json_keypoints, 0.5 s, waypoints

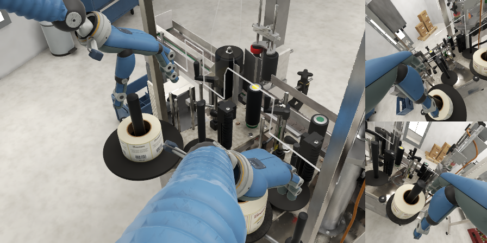R 727 -130 154, 1 0 -100, 100 0 1, 154, tips 26 -17 196, 37 167 199, 7 168 200, -22 168 194. L 708 283 263, 1 0 -100, -100 0 -1, 154, tips 26 17 196, 37 -167 198, 7 -168 200, -22 -169 194. Camera 356 -455 902, 38 61 -70, 81 -59 -7
{"right": {"points": [726.4, -130.1, 274.0, 640.2, -130.1, 153.6, 813.8, -130.1, 154.5], "thumb": [26.3, -17.3, 196.4], "index": [37.1, 167.0, 198.5], "middle": [7.0, 167.8, 199.6], "ring": [-22.1, 168.4, 193.7]}, "left": {"points": [706.8, 282.5, 383.3, 621.2, 282.5, 262.4, 794.8, 283.2, 264.2], "thumb": [26.4, 17.3, 196.4], "index": [37.1, -167.1, 198.5], "middle": [7.0, -167.7, 199.6], "ring": [-22.1, -168.6, 193.6]}}

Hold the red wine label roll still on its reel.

{"right": {"points": [717.6, -127.2, 270.2, 630.6, -127.3, 150.4, 804.2, -127.2, 150.1]}, "left": {"points": [696.5, 260.3, 386.1, 609.6, 260.2, 266.2, 783.2, 260.2, 266.0]}}
